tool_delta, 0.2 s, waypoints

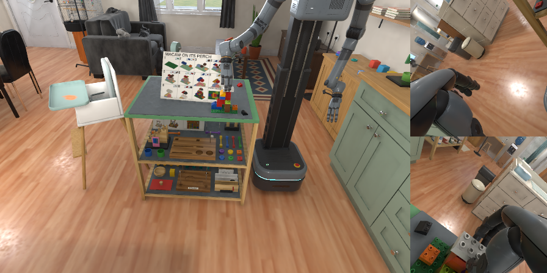R 143 564 1271, 0 100 0, -3 0 -100, 25, tips 17 25 123, 25 67 124, 6 67 125, -14 43 56. L 904 835 1413, 14 97 -20, 53 9 84, 96, tips 17 13 122, 29 -106 123, 6 -107 125, -18 -107 121. Base. Camera 1520, 1 59 81, 100 -2 0

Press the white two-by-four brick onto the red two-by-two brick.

R498501503500500500486t504530490i499485495m500486494r500500500 L500500500i500500500m500500500 B500500500
